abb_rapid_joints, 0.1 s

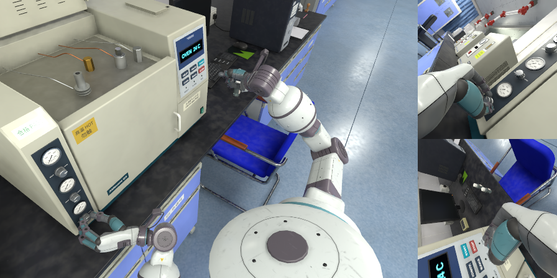R joints 34 72 41 125 -128 93 -13, 632 -634 1152, 99 1 -14, -10 -66 -74, 0, tips 30 55 100, 26 59 153, 9 55 93. L joints 58 11 -49 122 -71 -94 135, 705 51 925, 100 -1 0, -2 -98 -19, 12, tips 20 -38 153, 30 -72 154, 5 -70 153. Torso joints 281. Camera 205 215 1736, 33 -62 -71, -84 -53 7
T_ROB_R: MoveAbsJ [33.6,71.9,41.2,124.6,-128.5,92.7,-12.9], vmax, fine, tool0;
T_ROB_R: g_MoveTo 0.0;
T_ROB_R: Set_thumb [29.8,54.6,99.7];
T_ROB_R: Set_index [25.9,59.0,153.4];
T_ROB_R: Set_middle [8.6,54.7,93.3];
T_ROB_L: MoveAbsJ [57.7,10.9,-49.1,122.1,-71.5,-93.5,135.3], vmax, fine, tool0;
T_ROB_L: g_MoveTo 12.3;
T_ROB_L: Set_thumb [20.0,-38.1,152.9];
T_ROB_L: Set_index [30.2,-71.7,153.9];
T_ROB_L: Set_middle [5.3,-69.9,153.5];
Set_torso [281.2];

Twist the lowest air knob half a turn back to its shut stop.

T_ROB_R: MoveAbsJ [33.6,71.9,41.3,124.6,-128.5,92.7,-12.9], vmax, fine, tool0;
T_ROB_R: Set_thumb [29.7,55.0,99.7];
T_ROB_R: Set_index [25.9,58.3,153.5];
T_ROB_R: Set_middle [8.5,54.4,93.7];
T_ROB_L: MoveAbsJ [56.1,4.5,-44.2,123.4,-66.0,-96.4,143.5], vmax, fine, tool0;
T_ROB_L: g_MoveTo 0.2;
T_ROB_L: Set_thumb [23.5,-55.9,147.9];
T_ROB_L: Set_index [29.4,-64.1,151.1];
T_ROB_L: Set_middle [5.9,-66.8,152.3];
